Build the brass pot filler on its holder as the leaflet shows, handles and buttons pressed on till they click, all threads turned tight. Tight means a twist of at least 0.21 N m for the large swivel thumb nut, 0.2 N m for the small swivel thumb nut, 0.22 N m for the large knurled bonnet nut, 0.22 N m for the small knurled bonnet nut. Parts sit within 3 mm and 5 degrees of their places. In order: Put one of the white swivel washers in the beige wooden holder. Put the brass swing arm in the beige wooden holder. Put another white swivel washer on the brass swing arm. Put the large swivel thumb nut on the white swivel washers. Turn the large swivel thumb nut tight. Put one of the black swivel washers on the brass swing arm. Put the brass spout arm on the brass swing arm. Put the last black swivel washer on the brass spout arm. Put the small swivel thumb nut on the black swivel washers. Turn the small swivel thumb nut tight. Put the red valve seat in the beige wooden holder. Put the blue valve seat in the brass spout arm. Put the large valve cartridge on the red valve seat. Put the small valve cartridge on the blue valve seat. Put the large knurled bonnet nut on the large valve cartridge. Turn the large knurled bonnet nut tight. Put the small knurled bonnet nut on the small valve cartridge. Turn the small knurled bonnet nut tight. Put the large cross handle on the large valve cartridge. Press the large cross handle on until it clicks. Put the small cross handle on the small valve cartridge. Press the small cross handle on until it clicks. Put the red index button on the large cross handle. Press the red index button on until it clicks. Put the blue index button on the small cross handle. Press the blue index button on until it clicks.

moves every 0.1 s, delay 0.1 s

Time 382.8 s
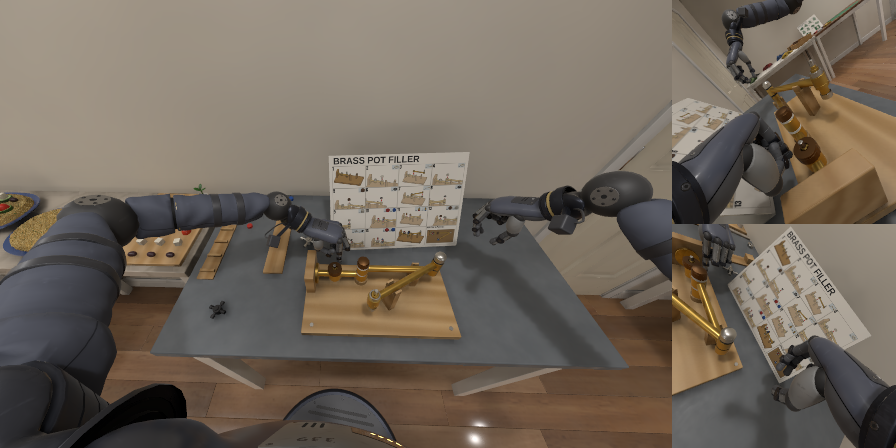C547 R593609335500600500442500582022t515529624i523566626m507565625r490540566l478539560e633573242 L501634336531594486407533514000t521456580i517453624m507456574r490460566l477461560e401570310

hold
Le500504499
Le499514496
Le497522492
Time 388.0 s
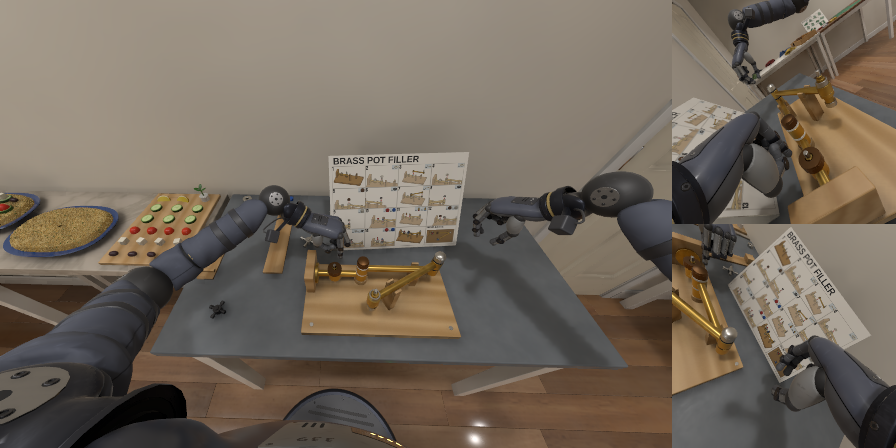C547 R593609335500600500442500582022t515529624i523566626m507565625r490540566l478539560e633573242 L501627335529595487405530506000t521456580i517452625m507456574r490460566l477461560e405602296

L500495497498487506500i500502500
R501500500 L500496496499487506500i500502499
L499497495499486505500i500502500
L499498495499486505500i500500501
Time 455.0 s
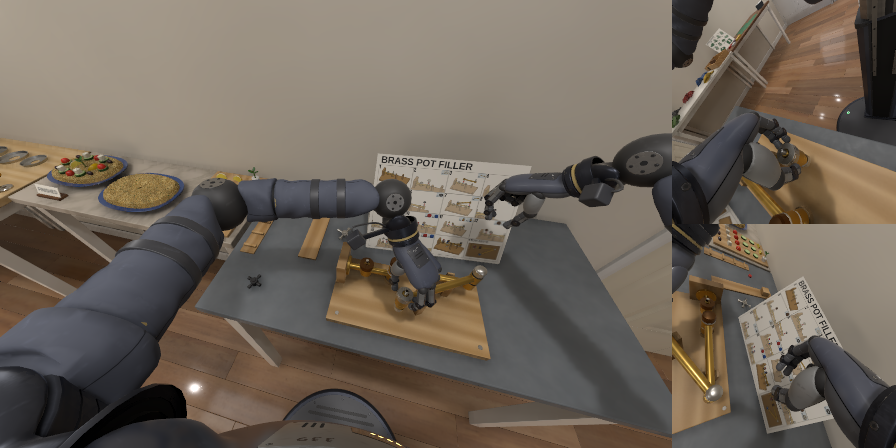C547 R593594335500600500442500581022t515529624i523566626m507565625r490540566l478539560e632570245 L537619302500600500440500580038t519480624i523426626m505428625r490458557l478459552e447570322

Lm501499500
Lt498500500l500500503
Li500501500r500500502l500500502
Lt499500500r500500502l500500502
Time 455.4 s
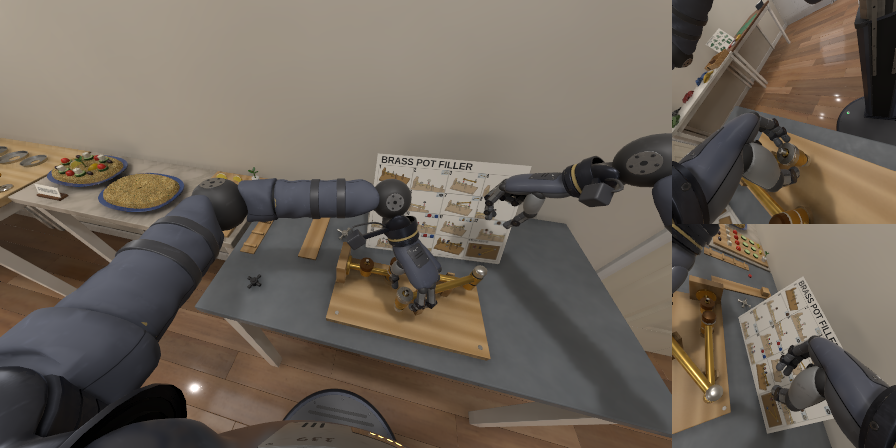C547 R593594335500600500442500581022t515529624i523566626m507565625r490540566l478539560e632570245 L537619302500600500440500580040t516481624i524426626m506426625r490459564l478461559e447570322

hold
Lr500500502
hold
L500500500500487500500
L499500500500467500500t500499500i500502500e475488502
L498499500500457500500t500495500i500506500m500505500
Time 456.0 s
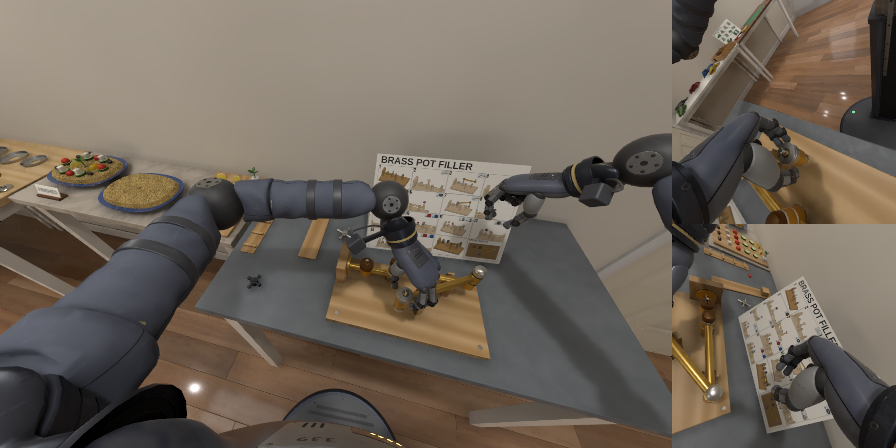C547 R593594335500600500442500581022t515529624i523566626m507565625r490540566l478539560e632570245 L537619302500600500423500564039t515481624i523427626m506426625r490459566l478460559e442568322

L498499499500458500500
L499499498500464500500t500495500i500501500m500505500e485493500
L500499500500478499500t500496500m500505500
Lt500496500m500501500
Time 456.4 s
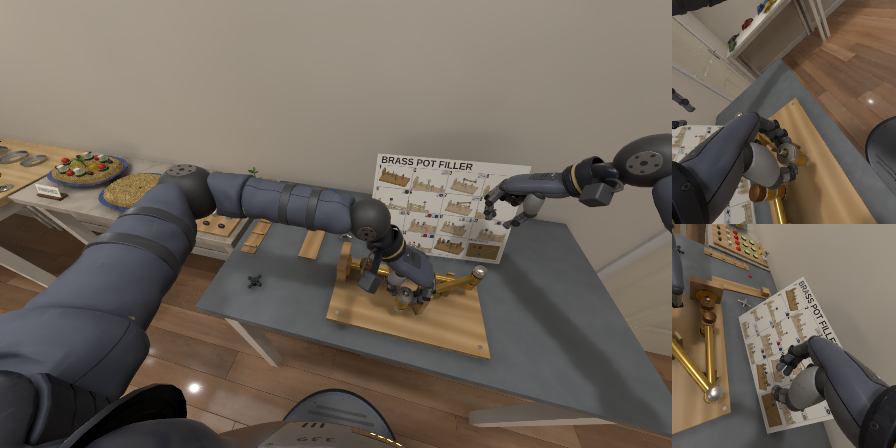C547 R593593335500600500442500581022t515529624i523566626m507565625r490540566l478539560e632570246 L537618302500600500402500519031t515476625i524429626m506430626r490459566l478460559e435564323

L500500501499498500500t500493499i500506499m500503499
Lt501479494i499513497m500509496r500500498l500500498
Lt503467487i498520494m499516493r500500497
L500500500500502500500t504464485i497520494m499518493l501500497
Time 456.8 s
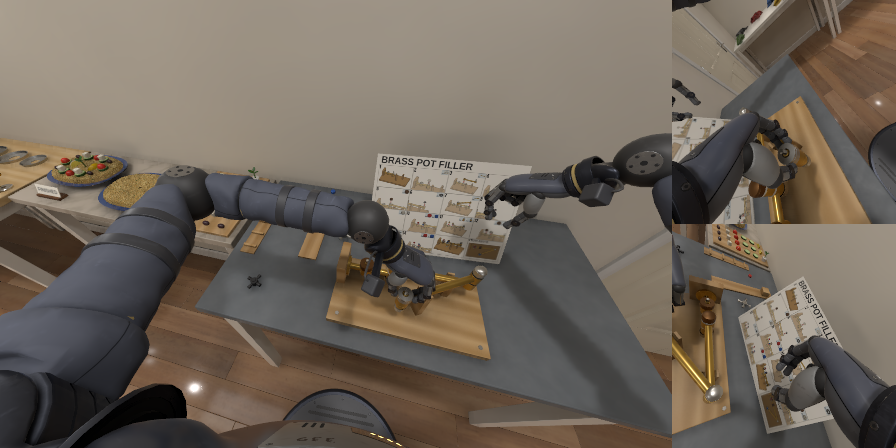C547 R593593335500600500442500581022t515529624i523566626m507565625r490540566l478539560e632570245 L537618302500600500402500517027t515474624i524431626m506432625r490459564l478460558e435564323

L500500500500509500500t504464484i497521493m499518493r499500497e501508499
L500500500501516500500t504465485r499500497l501499498
L500500500501519500500t503467486m500516494l500499498
L500500499500520500500t501469488i497520494m501514495r500500497l500500498
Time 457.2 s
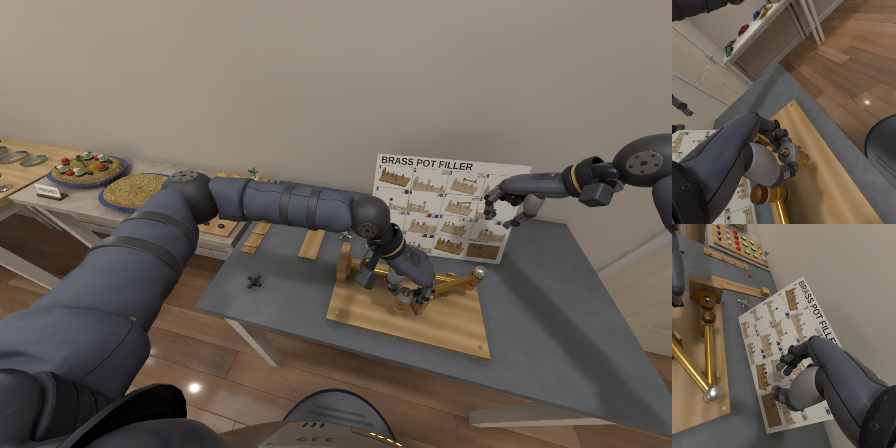C547 R593594335500600500442500581022t515529624i523566626m507565625r490540566l478539560e632570245 L537619302500600500407500536025t519473624i524431626m505434625r490459561l479460555e437567322

L500500499500520500500t498472490i497518495m501512496l500500498
L500500499500520500500t495475491i498516495m501510496r500499497l500499498
L499500498500521501500t492478492i498515496m501508497l500499498
L499500498500521501500t490480493i499514496m501506497r500499498l500499498
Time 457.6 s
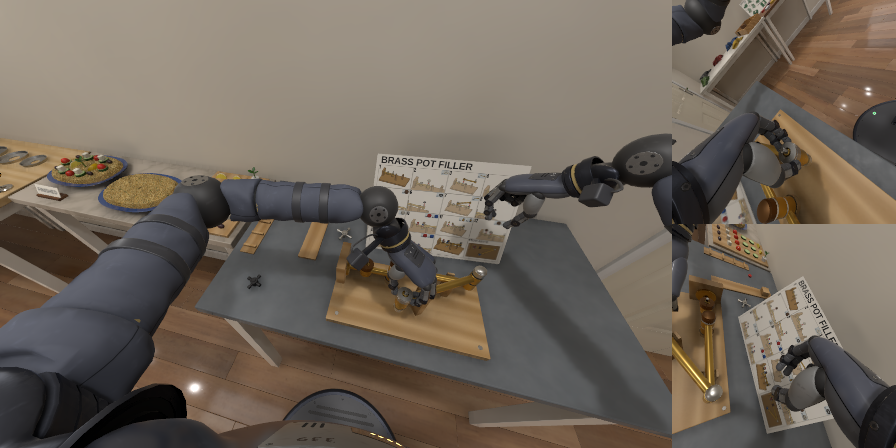C548 R593594335500600500442500581022t515529624i523566626m507565625r490540566l478539560e632570245 L537618302500600500421500562025t523473624i524430626m505435625r490459558l478459552e441570322

L499500498500521500500t489481494m501506498r500499498
L498500498500520500500t489478493i499515496
L498500498500513500500t489474491i499518495m501509497r500499499
Lt496473491
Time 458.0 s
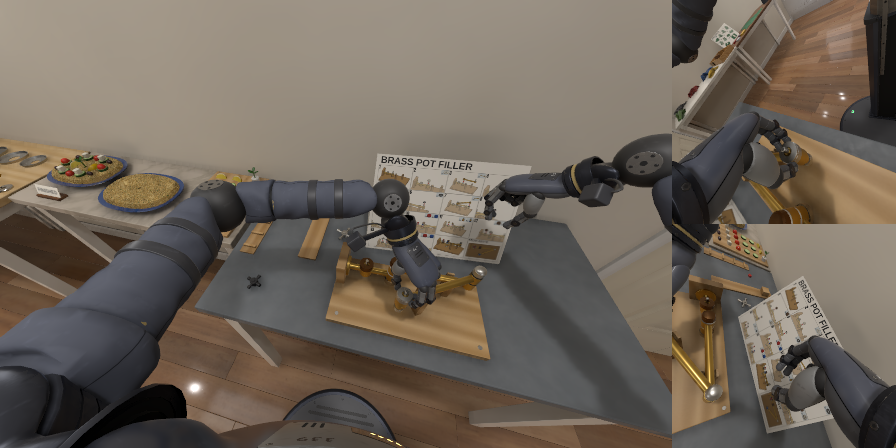C548 R593594335500600500442500581022t515529624i523566626m507565625r490540566l478539560e632570245 L538619302501600500439501579024t512472624i524430626m506436624r490458556l478458551e446571321

Lt501476492i498519495m500507497
Lt503478493i498518495m500505498
Lt503480494i498516496
Lt504481494i498515496m500504498
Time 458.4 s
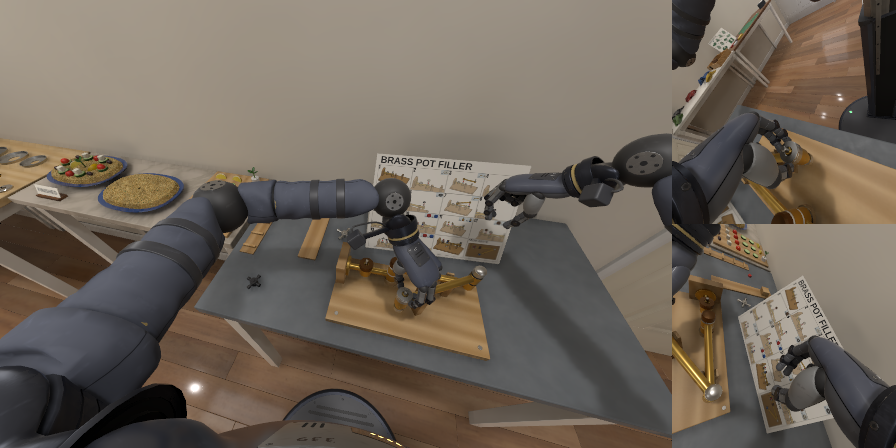C548 R593594335500600500442500581022t515529624i523566626m507565625r490540566l478539560e632570245 L538619302501600500439501580024t511472624i524429626m505436624r490458556l478458551e446572321

Lt502486496i499511497m500503498
Lt501495499i500504500m500501500
L496500497500501501500t500501500i500499500m500499500
Lt500502500i500498500m500498500
Lt500503500i500497500m500497500
Lt500503500i500496500m501496500
Lt502506500m501493500r500500503l500501501
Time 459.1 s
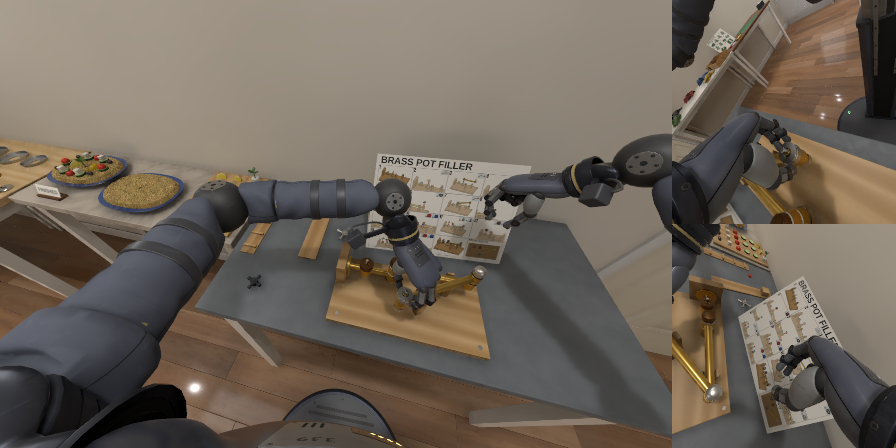C547 R593594335500600500442500581022t515529624i523566626m507565625r490540566l478539560e632570245 L537618302500600500440500580032t511476624i524426626m505432625r490458556l478458551e447572322

Lt504507500i500499499m501492500r500501504l501502505
Lt503504500i500501499r500502507l500501504
Lm500499500r500501504l500501503
Li500501500r500500504l500500502
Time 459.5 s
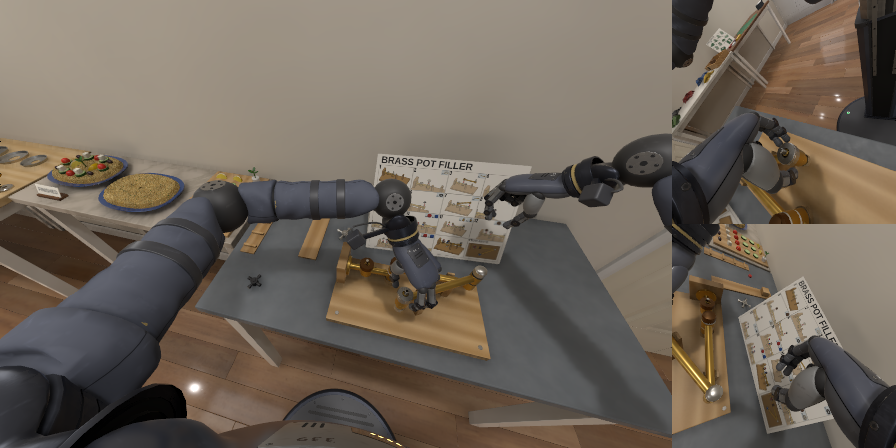C547 R593594335500600500442500581022t515529624i523566626m507565625r490540566l478539560e632570245 L537619302500600500440500580041t514481624i524426625m506424625r490459562l478460555e447571322

Lr500500502
Lt501499500r500500502l501500502
Lt501500501r500500502
Lr500500502l500500502
L500498499r500501501l500500502
L500493499r500501501
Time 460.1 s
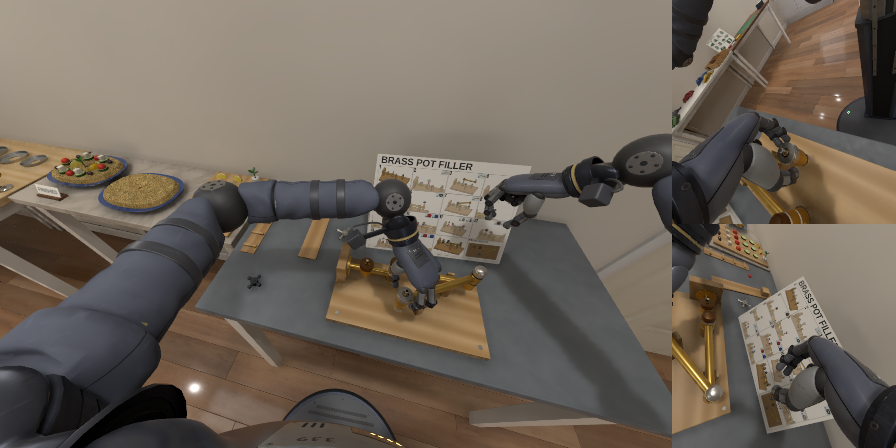C547 R593594335500600500442500581022t515529624i523566626m507565625r490540566l478539560e632570245 L537618302500600500440500580040t515481625i524426625m506426625r490459566l478460559e447571322

L500487500
L500482500
L500481500e500488502
L499492500e500493501
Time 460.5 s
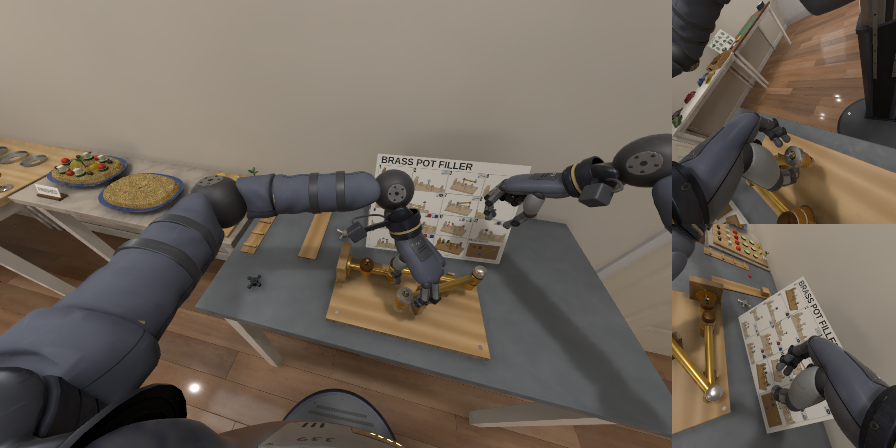C547 R593594335500600500442500581022t515529624i523566626m507565625r490540566l478539560e632570245 L537612302500600500440500580040t515481625i524426625m506426625r490460566l478460559e447568322

L499503500
L500506500
hold
hold
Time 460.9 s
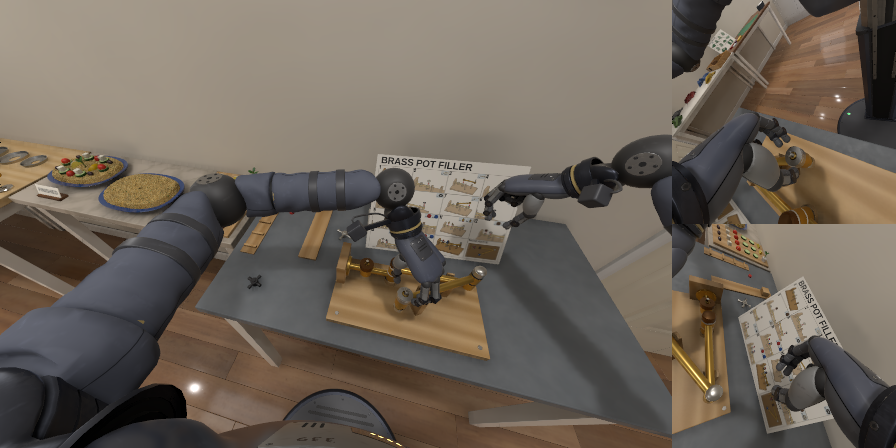C547 R593594335500600500442500581022t515529624i523566626m507565625r490540566l478539560e632570245 L537613302500600500440500580040t515481625i524426625m506426625r490460566l478460559e447568322

hold
Li500498501m500501500
Lt500507501i499491502m499509496
Lt500518501i496480501m499524479
Lt500527499i493474498m500529459
Lt500525497i494478496m501520460
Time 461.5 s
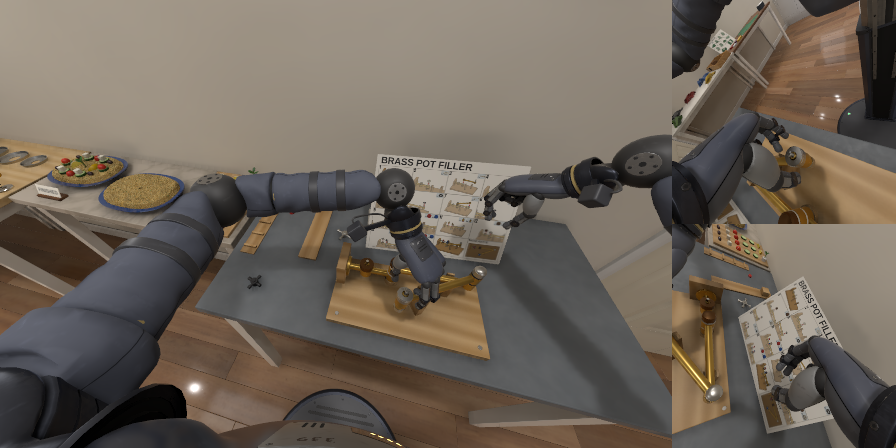C547 R593594335500600500442500581022t515529624i523566626m507565625r490540566l478539560e632570245 L537613302500600500440500580054t515497626i520407627m505450603r490460566l478460559e447568322

Li495488497
Lm501500488
Lm500500495
Lm500500496
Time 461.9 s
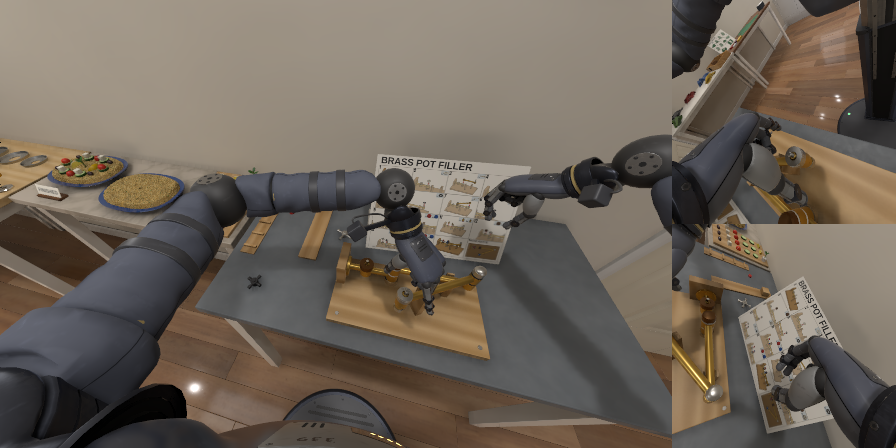C547 R593594335500600500442500581022t515529624i523566626m507565625r490540566l478539560e632570245 L537613302500600500440500580072t515512623i515394624m506456576r490460566l478460559e447568322

L498498504500498500500t500486502i500508502
L497495512500495500500t500483502i500511502
L493492521500491500500t500485501i500512501
L489492531500487500500t500490500i500511500
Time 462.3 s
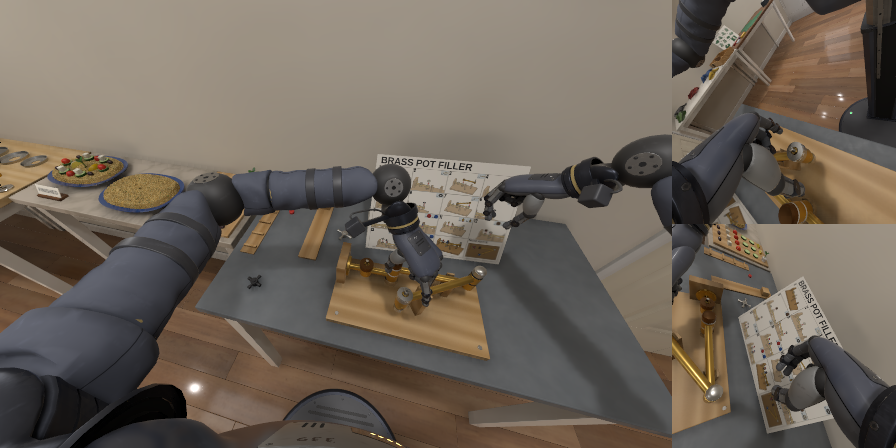C547 R593594335500600500442500581022t515529624i523566626m507565625r490540566l478539560e632570245 L536611307500600500434500575051t515497625i515406626m506457574r490460566l478460559e444567323

L485494537500484500500t500489500i500510500e477494500
L482497540500483500500t500487500i500511500e477493500
L480501541500483500500t500488500i500511500
L479504542500483500500t500491500i500511500
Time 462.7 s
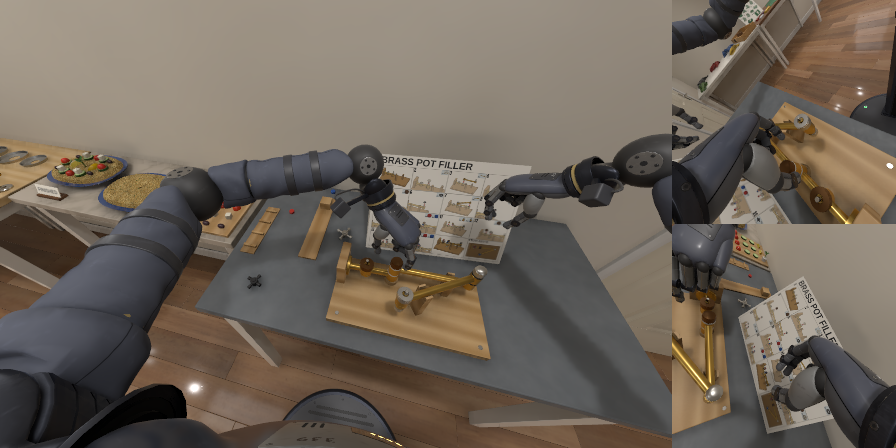C547 R593593335500600500442500581022t515529624i523566626m507565625r490540566l478539560e632570245 L529609324500600500418500557031t515484625i515419626m506457574r490460566l478460559e434565322

L478507542500483500500t500497500i500508500
L478510541500484500500t501495499i501508499m500500499r500500499
L478513541501484500500t500499500i500504500m499500500r500499500e486502497
L479516541501483500500t500495499i500507499m499500500r500500499e488503497
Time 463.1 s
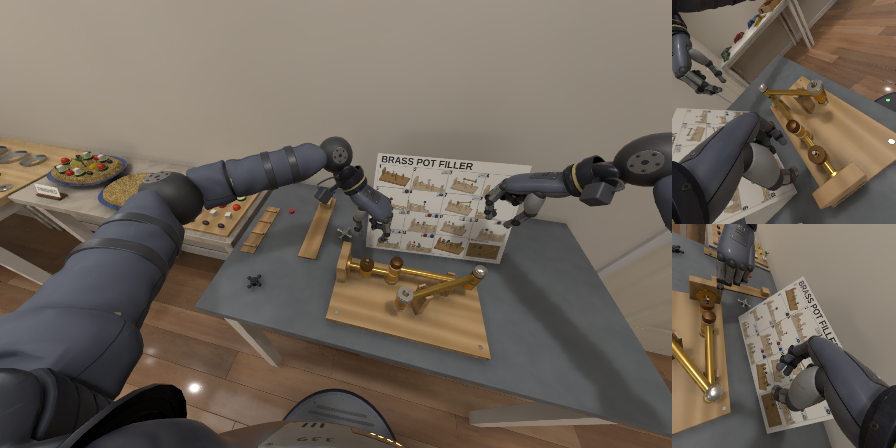C547 R593593335500600500442500581022t515529624i523566626m507565625r490540566l478539560e633570245 L519613342500600500406500534020t515478624i516429625m506457574r490460566l478460559e426566321

L480519540500483500500t501485496i501516496m500500498r500500498l501500498e489505496
L481522539500483500500t500497499i500504499m501500500r499500500l500501500
L482525538501483501500t500503501i499496501r500500501
L485527536501484501500m500500502
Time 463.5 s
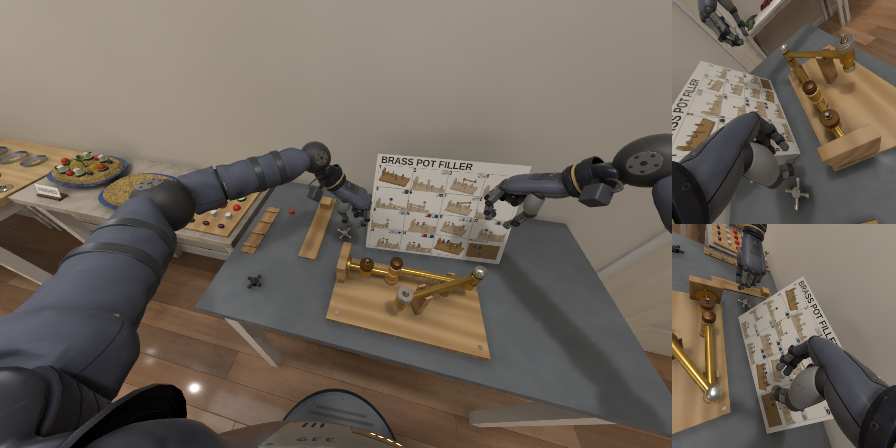C547 R593594335500600500442500581022t515529624i523566626m507565625r490540566l478539560e632570245 L511623360500600499400500509011t515472623i516435624m507457573r490460565l478461559e423570320

L489527532501486500500
L492525526501488500500i500498500
L495521518501491500500
L498515511500494500500
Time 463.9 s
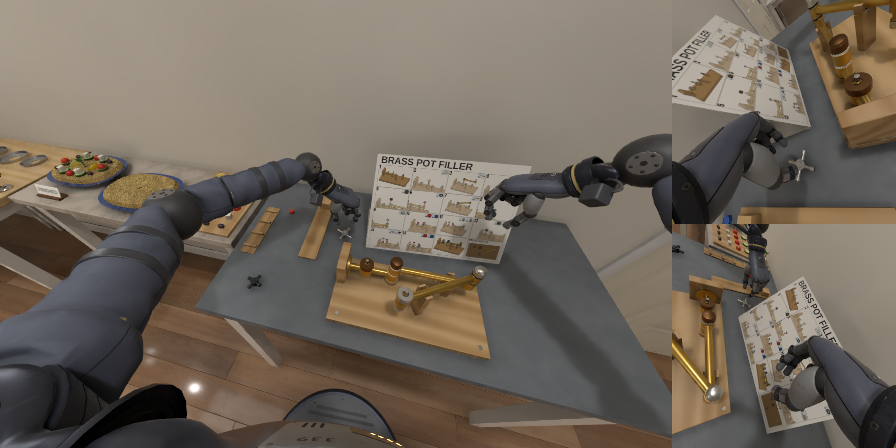C547 R593594335500600500442500581022t515529624i523566626m507565625r490540566l478539560e632570245 L507634372500600500400500490018t515477624i515430625m506457574r490460566l478461559e426575319

L500510505500497500500
L500504502
hold
L499500500
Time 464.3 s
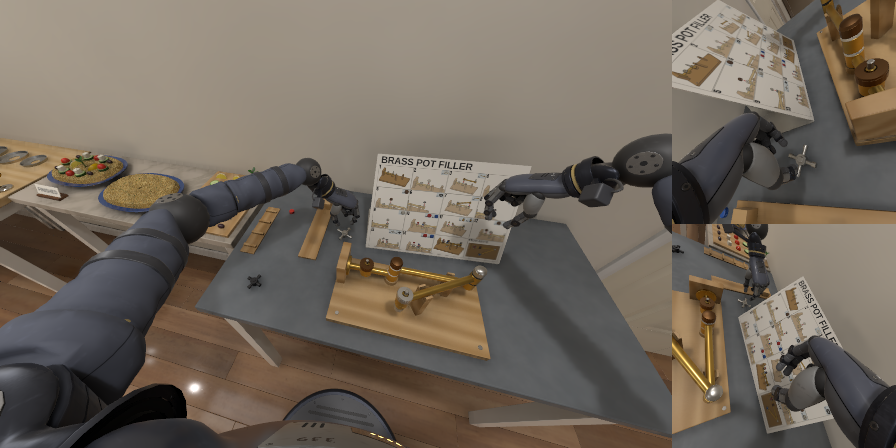C547 R593594335500600500442500581022t515529624i523566626m507565625r490540566l478539560e632570245 L507637373500600500401500488018t515477624i515430625m506457574r490460566l478461559e427576319

hold
L500500500
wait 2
L500509500
L500519499e504506499
L500524499
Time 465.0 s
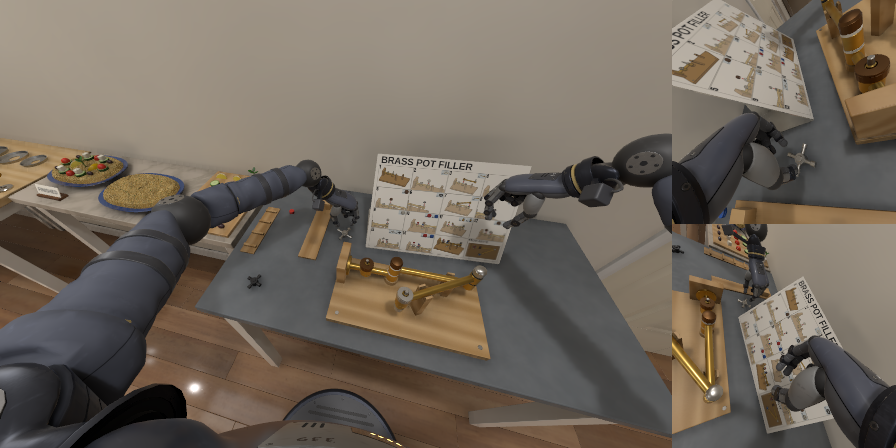C547 R593594335500600500442500581022t515529624i523566626m507565625r490540566l478539560e632570245 L507641373500600500401500488018t515477624i515430625m506457574r490460566l478461559e428578319

L500524500
L500519500
L500512500
L500505500
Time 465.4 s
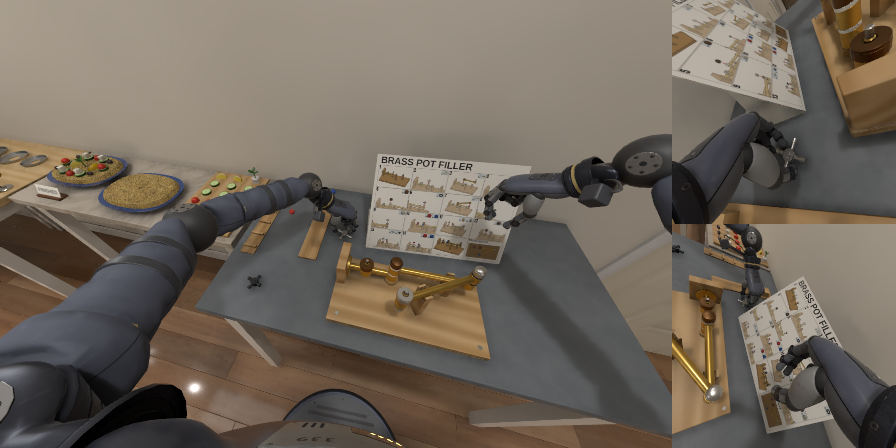C547 R593594335500600500442500581022t515529624i523566626m507565625r490540566l478539560e632570245 L507649373500600500401500488018t515477624i515430625m506457574r490460566l478461559e430582318

hold
hold
Lt500495500i500503500
Lt500494500i500504500
hold
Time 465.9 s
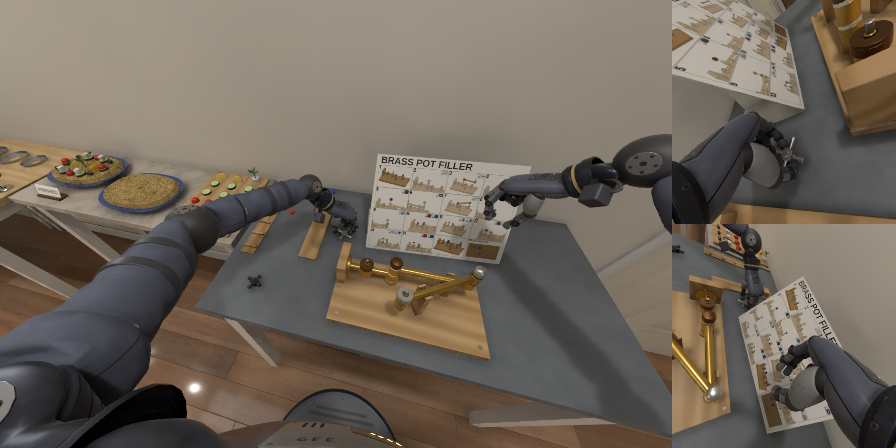C547 R593594335500600500442500581022t515529624i523566626m507565625r490540566l478539560e632570245 L507650373500600500401500488014t515473625i515432625m506457574r490460566l478461559e430582318

Lt500495500i500504500
Lt500496500i500504500
Lt500496500i500504500
Lt499500500i500502500
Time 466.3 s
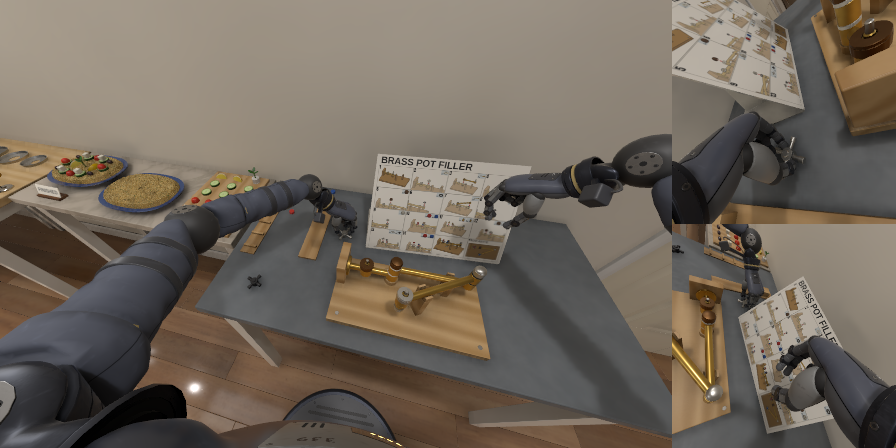C547 R593594335500600500442500581022t515529624i523566626m507565625r490540566l478539560e632570245 L507650373500600500401500488008t515469625i515435626m506457574r490460566l478461559e430582318

Lt501493498i501506498m500500499r500500499
Lt501485495i502514495m500500497r500500497l501499498
Lt502480492i503519493l501499497
Lt502481493m500500497r500500497
Lm500500497r500500497l501500498
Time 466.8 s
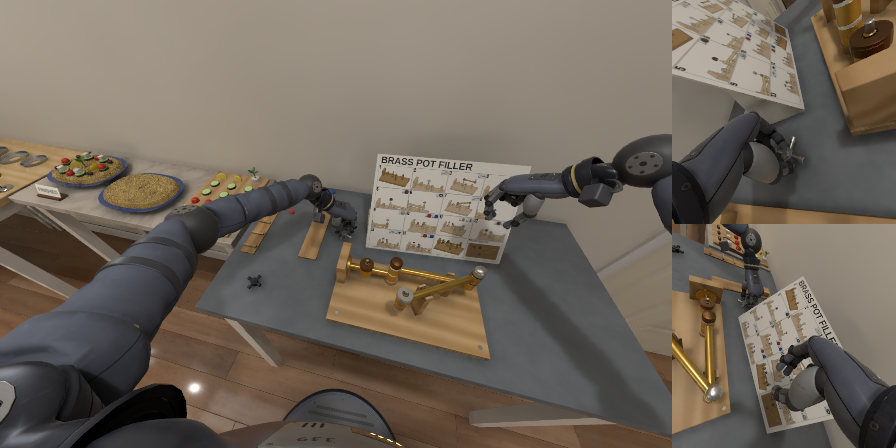C547 R593594335500600500442500581022t515529624i523566626m507565625r490540566l478539560e632570245 L507650373500600500401500488005t515467624i516437625m506457572r490460563l479461557e430582317

Lt501488496i502513496m500500497r500500497l501500498
Lt501493498i501508498m500500497r500500497l500500498
Lm500500497r500500497l500500498
L500499500m500500497l500500498
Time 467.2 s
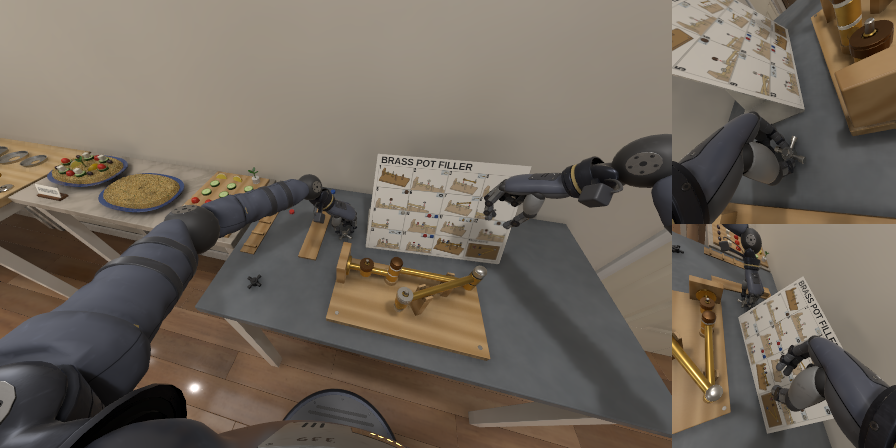C547 R593594335500600500442500581022t515529624i523566626m507565625r490540566l478539560e632570245 L507650373500600500401500488006t515467624i516437625m506457568r490460560l479460555e430582318

L500494500m500500497r500499497l500499498
L500487499
L501479498t500492498m500499497l500499498
L504472496500499500500r499499499
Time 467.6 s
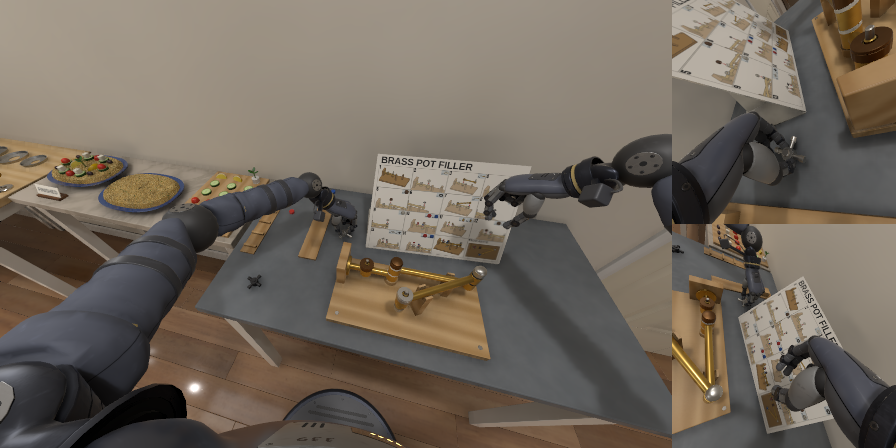C547 R593594335500600500442500581022t515529624i523566626m507565625r490540566l478539560e632570245 L507646373500600500401500488006t516468624i516436625m507456565r491459557l479460552e429580318

L508465491500497500500t500490497i501510497l500499499e489479504
L513462483500494500500t501488497i501512497m500499499r499498499e487475504
L516464475500492500500t502486496i502514496e486475502
L517469467500490500500t502484495i503516495
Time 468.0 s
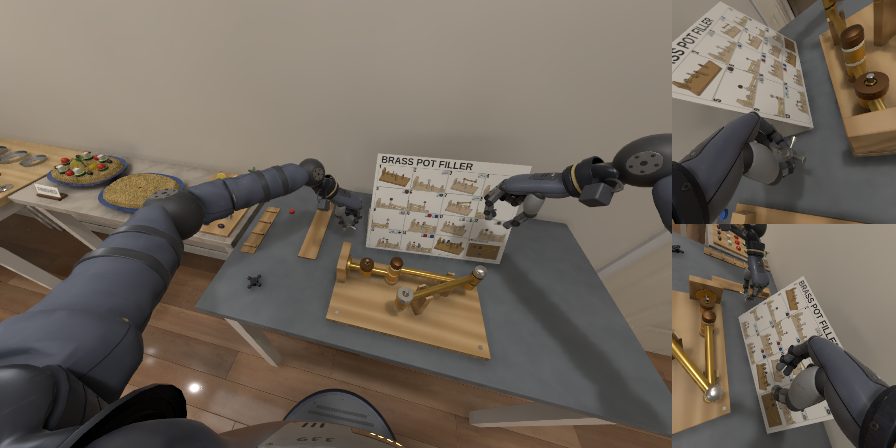C547 R593594335500600500442500581022t515529624i523566626m507565625r490540566l478539560e632570245 L512631367500600500402500481006t515467624i515437625m507455563r490458556l478459551e423570319

L515477461499488500500t502483494i503518494
L513484457499487500500t502482494i503519493
L511491455500486499500t502481494
L508496455500486499500
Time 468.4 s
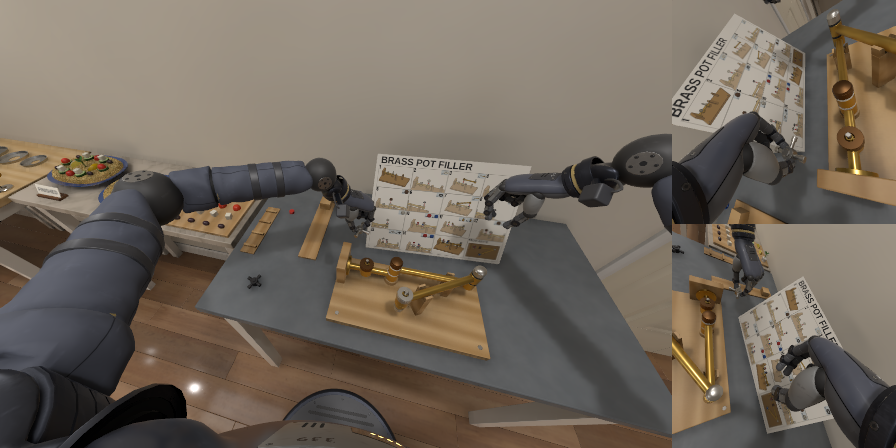C547 R593594335500600500442500581022t515529624i523566626m507565625r490540566l478539560e632570245 L518622350500600501407500464006t515467624i515437625m507455562r490457556l478458551e419563319

L506501460499488500500
L505503468499491500500
L503505477499494500500
L502505486499496500500e504501501
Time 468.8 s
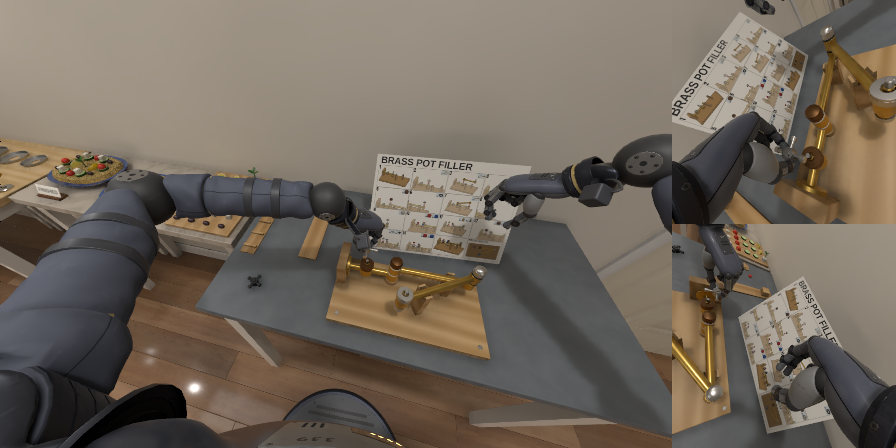C547 R593594335500600500442500581022t515529624i523566626m507565625r490540566l478539560e632570245 L520623334500600500414500450006t515467624i515437625m507455562r490457556l478458551e418565319

L501503493e503499501
L500501498
hold
L500500500
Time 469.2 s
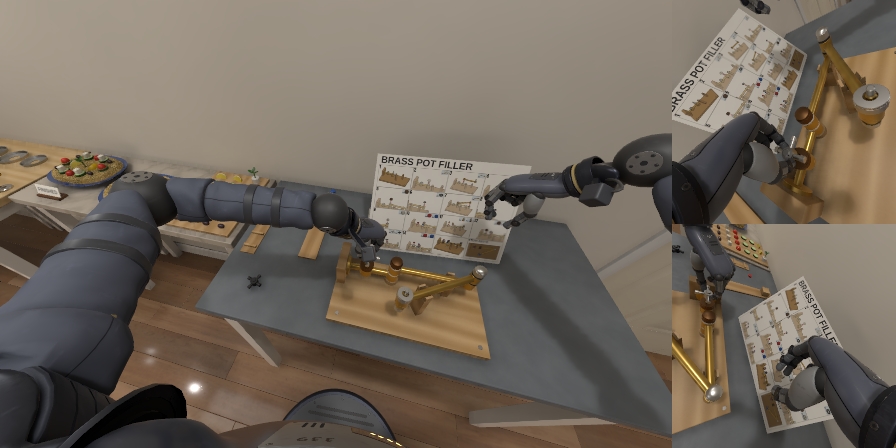C547 R593594335500600500442500581022t515529624i523566626m507565625r490540566l478539560e632570245 L520624332500600500415500448006t515467624i515437625m507455562r490457556l478458551e419565319

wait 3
L500503500
L500506500
L500507500
L500508500
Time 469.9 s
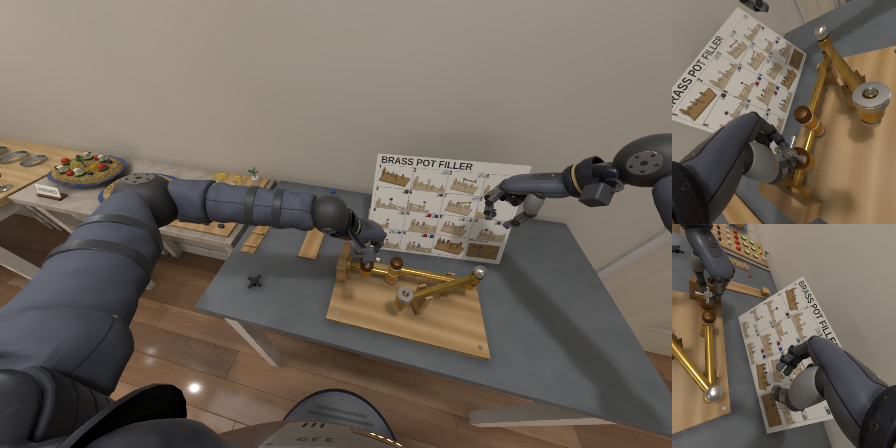C547 R593594335500600500442500581022t515529624i523566626m507565625r490540566l478539560e632570245 L520625332500600500415500448006t515467624i515437625m507455562r490457556l478458551e419566319

L500508500
L500507500t501486495i502514495
L500504500t501495499i501505499
Lt500501500i500499500
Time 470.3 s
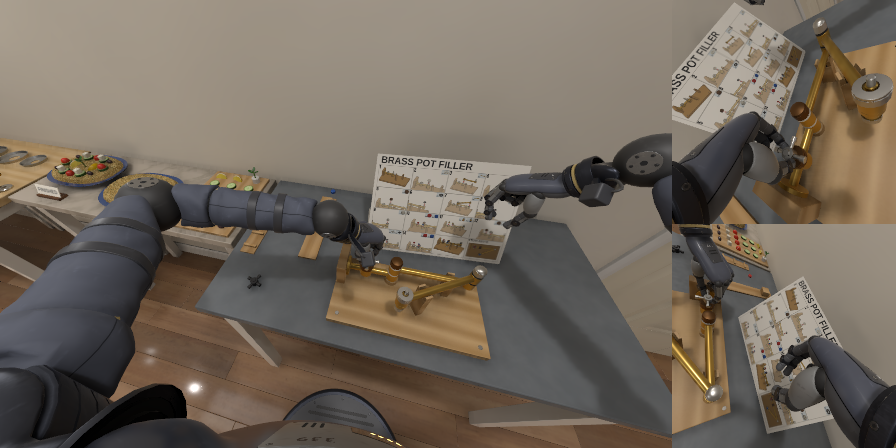C547 R593594335500600500442500581022t515529624i523566626m507565625r490540566l478539560e632570245 L521629332500600500415500448006t515467624i515437625m507455562r490457556l478458551e419568319

Lt500502500i500498500
Lt500503500i500497500
Lt500504500i500496500
Lt500506500i500495500m500501505r500500503l500500503
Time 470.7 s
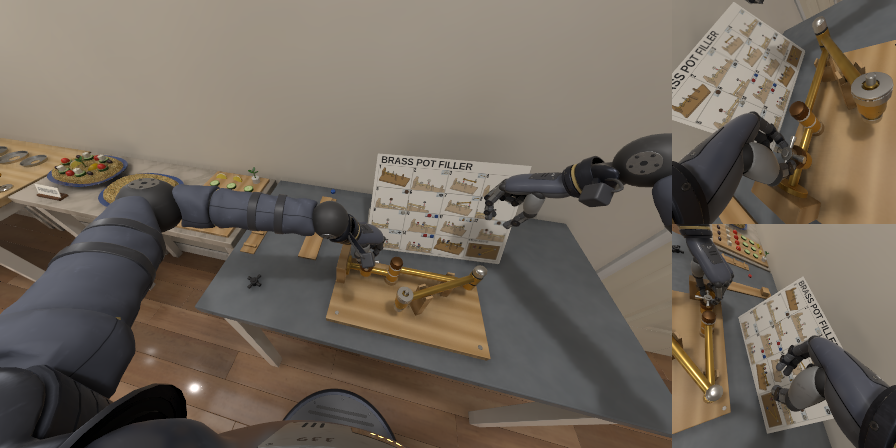C547 R593594335500600500442500581022t515529624i523566626m507565625r490540566l478539560e632570245 L520629332500600500415500448012t515471624i515434625m507455562r490457556l478458551e419568319

Lt500504500i500498500m500502507r500501504l500501503
Lm500501508r500502507l501502506
Lm500500506r500501504l500501503
Lm500500505r500499503l500500503
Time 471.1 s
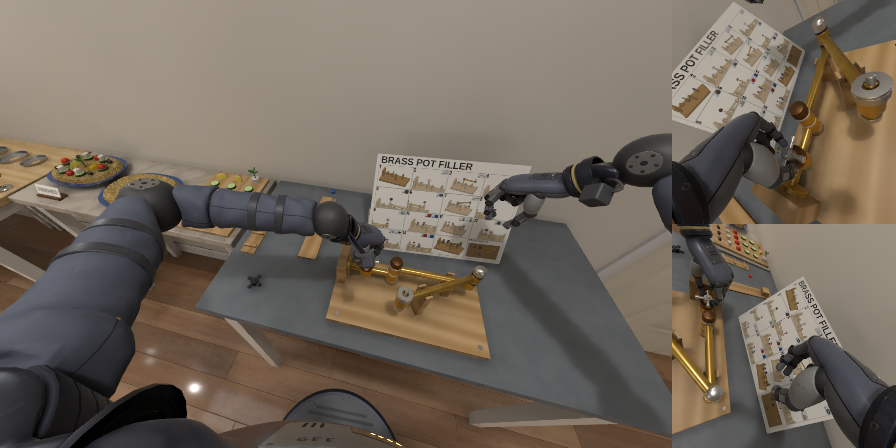C547 R593594335500600500442500581022t515529624i523566626m507565625r490540566l478539560e632570245 L520629332500600500415500448016t515475624i515431625m507456571r490459562l478460556e419568319

Lm500500502r500500502l500500502
Lm500500502r500500502
hold
Lr500501501l501500501
L500499500r500501501
L500494499
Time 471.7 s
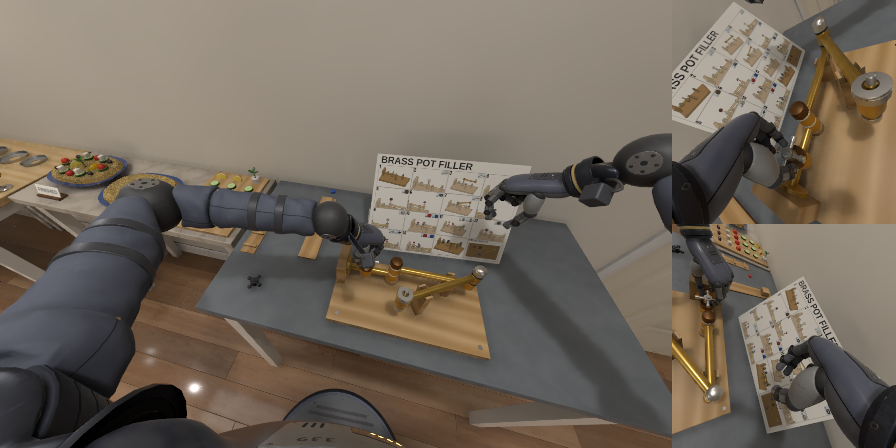C547 R593594335500600500442500581022t515529624i523566626m507565625r490540566l478539560e632570245 L520629332500600500415500448016t515475624i515431625m507457574r490459565l479460559e419568319

L501490498r500500501l500501501
L501492499r500500501
hold
hold
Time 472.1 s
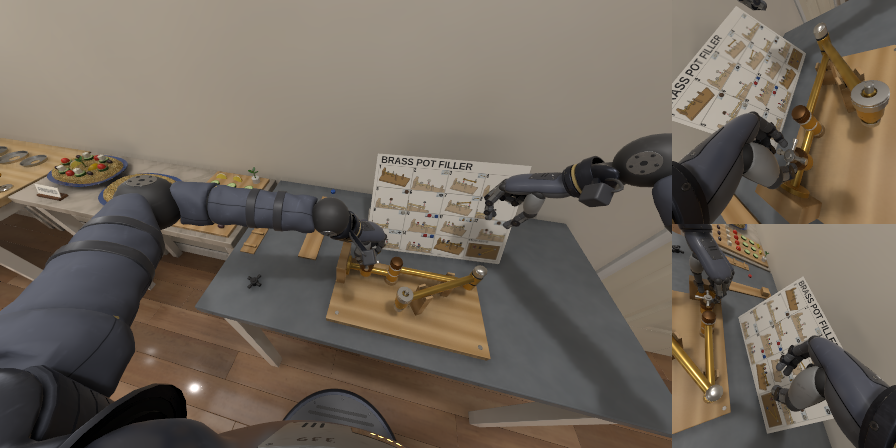C547 R593594335500600500442500581022t515529624i523566626m507565625r490540566l478539560e632570245 L521626331500600500415500448016t515475624i515431625m507457574r490460566l478461560e419567319

Lt500496500i500503500
Lt500495500i500504500
Lt500495500i500504500
Lt500495500i500504500
Lt500496500i500504500
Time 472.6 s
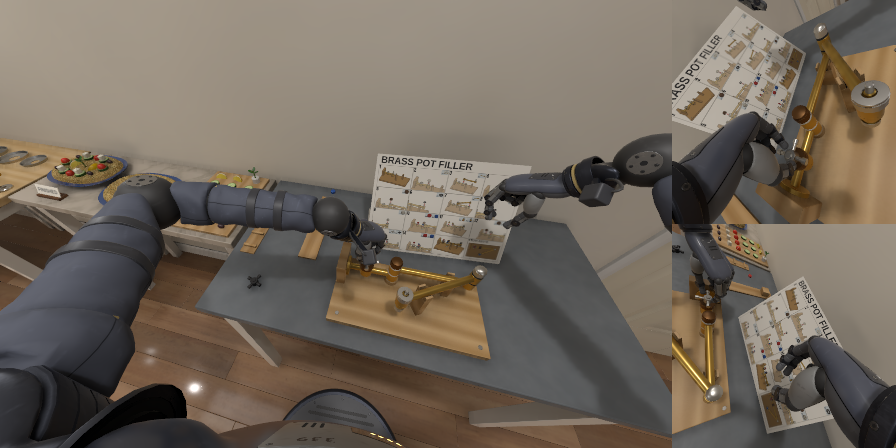C547 R593594335500600500442500581022t515529624i523566626m507565625r490540566l478539560e632570245 L521626331500600500415500448008t515469624i515436625m507456574r490460566l478461560e419567319

Lt500496500i500504500
Lt500496500i500505500
Lt500495500i501505500
Lt501496499i501504499
Lt501493497i501506497m500500498r500500498l501499498
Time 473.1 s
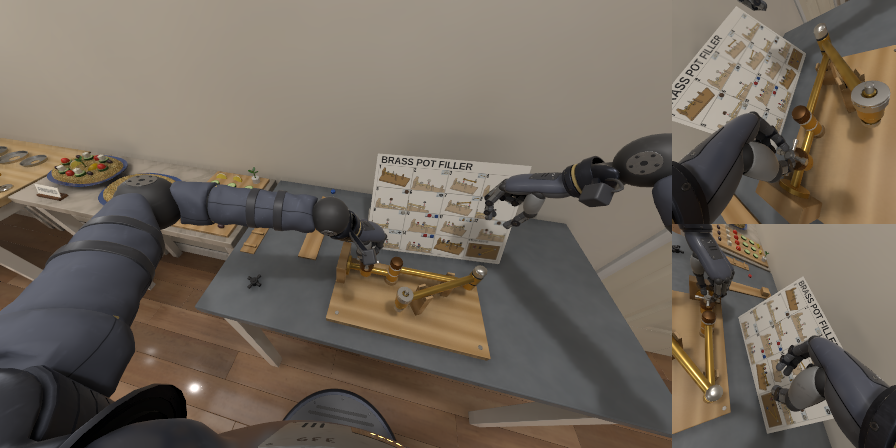C547 R593594335500600500442500581022t515529624i523566626m507565625r490540566l478539560e632570245 L521626331500600500415500448002t515465625i516440626m507456574r490460566l478461560e419567319

Lt500490497i501510497m500500497r500500497
L500504500t500493498i501507498l501500497
L500507500m500500497r500499498l500500498
L499511500
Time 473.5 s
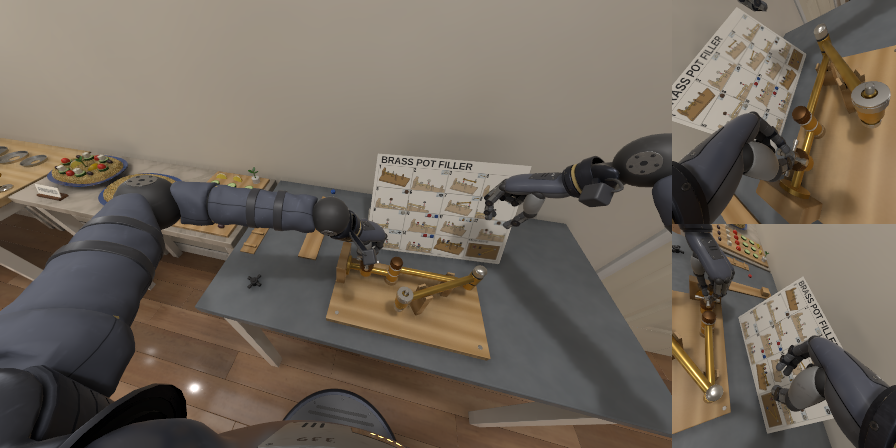C547 R593593335500600500442500581022t515529624i523566626m507565625r490540566l478539560e633570246 L521626332501600500415501448000t515463624i516443625m507456571r490460563l479461557e420567319

L499514500i501505499
L499516500r500500499
L499519500
hold
